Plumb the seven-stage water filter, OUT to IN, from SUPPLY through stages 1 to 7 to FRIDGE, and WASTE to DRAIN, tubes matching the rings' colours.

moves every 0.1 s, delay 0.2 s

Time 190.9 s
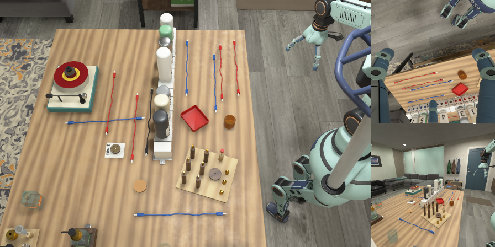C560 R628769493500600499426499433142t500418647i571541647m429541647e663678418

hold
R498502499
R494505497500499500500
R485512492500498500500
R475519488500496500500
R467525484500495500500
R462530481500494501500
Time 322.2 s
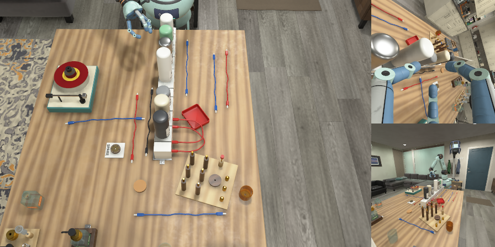C560 R453780537551543426441454433052t500466647i529517647m471517646e455686627

hold
hold
hold
R498503496
R496506490501500501500
R493512481502500501500
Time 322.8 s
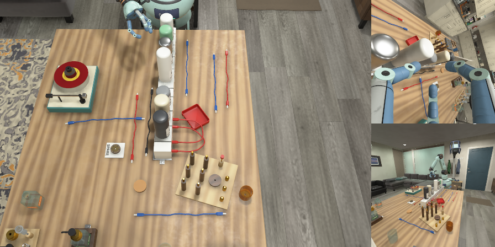C560 R453780537551543426441454433052t500466647i529517647m471517646e455686627

R489518473503500502500
R485524464504500503500
R484527459505500503500
R485530458505501503500
R487532460505501504500
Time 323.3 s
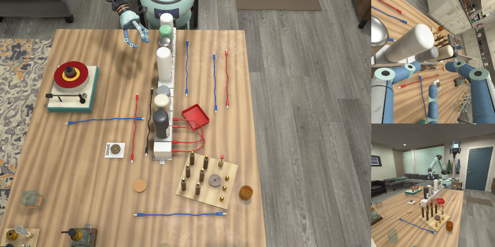C560 R449788525550548428443456431052t500466647i529517647m471517646e450692617

R490536461505501505500
R493538462506501505500
R498538464506501505500
R502540465505501504500
R506541469505501504500
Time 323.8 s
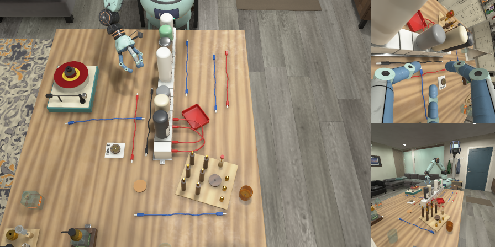C560 R442807503547558433446460426052t500466647i529517647m471517646e444708599

R510542475505500504500
R515543484504500503500
R517544492503501503500
R517544497504501503500
R514540499504500503500
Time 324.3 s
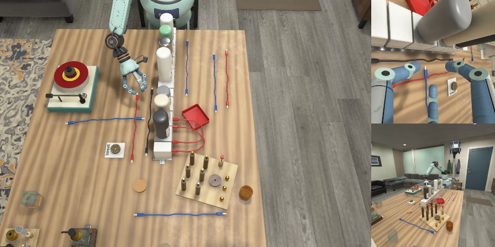C560 R446830489543567440448463423052t500466647i529517647m471517646e444726585

R509531498503500503500
R506526497503500502500
R503516498502501501500
R501509498501501501500
R500503499
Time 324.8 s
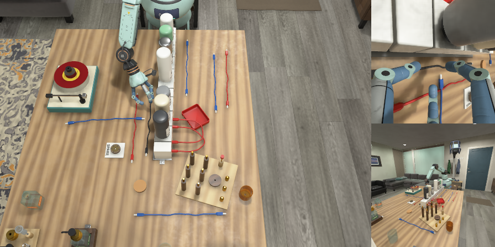C560 R453850488539573444450466420052t500466647i529517647m471517646e447739578

hold
hold
R501502499t500506500i494497500m505498500
R502504497t500512500i490494500m510495500
R503507494t500508500i493496500m507496500
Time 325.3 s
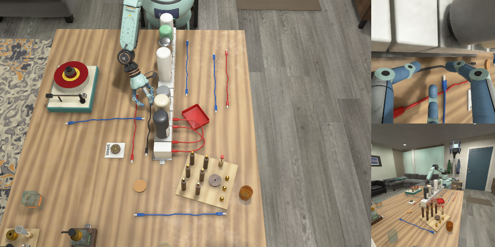C560 R453852487538574445450466420052t500466647i529517647m471517646e447740577

R504510492500499500500t500510496i487492494m513492495
R504511493t500503500i497498500m503498500
R503510494t500510496i488493494m511493495
R502508496t500518492i478488487m521488488
R500505498t500502499i496498499m503498499
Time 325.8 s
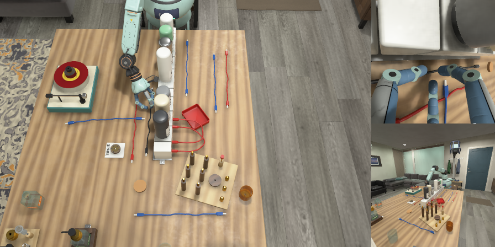C560 R455857484539574445450467420025t500479645i517510645m482510645e448745575

Rt500492504i509505505m492505505
hold
hold
hold
R500501500
